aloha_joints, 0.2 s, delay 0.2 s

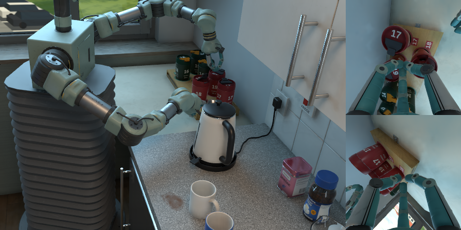R joints 63 16 -71 85 -115 50 29, 574 133 938, 22 80 -56, -91 -4 -41, 11, tips 0 -13 147, 11 7 147, -11 6 147. L joints 110 40 -109 78 -111 91 -105, 635 300 1065, 26 2 -97, -40 -91 -13, 0, tips 0 6 145, 7 -3 146, -4 -4 145. Torso joints 380. Base. Camera 628 -1462 1827, -9 86 -51, 99 14 6
[1.926, 0.699, -1.902, 1.361, -1.936, 1.591, -1.841, 0.00, 0.000, 0.006, 0.145, 0.007, -0.003, 0.146, -0.004, -0.004, 0.145, 1.100, 0.278, -1.236, 1.476, -2.009, 0.876, 0.498, 0.07, 0.000, -0.013, 0.147, 0.011, 0.007, 0.147, -0.011, 0.006, 0.147, 0.380, 0.000, 0.000, 0.000]

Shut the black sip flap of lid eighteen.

[1.928, 0.701, -1.902, 1.366, -1.936, 1.593, -1.838, 0.00, 0.000, 0.007, 0.144, 0.003, -0.003, 0.144, -0.004, -0.002, 0.144, 1.101, 0.277, -1.237, 1.475, -2.009, 0.876, 0.497, 0.07, 0.000, -0.014, 0.147, 0.012, 0.007, 0.147, -0.012, 0.007, 0.146, 0.380, 0.000, 0.000, 0.000]
